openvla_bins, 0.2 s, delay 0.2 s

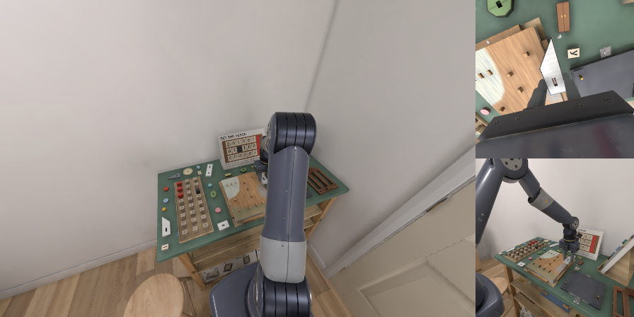R 138 104 845, 0 75 66, 95 -20 23, 35. Base. Camera 702, 0 -76 -65

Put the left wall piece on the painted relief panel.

111 148 104 128 125 126 0 128 128 128
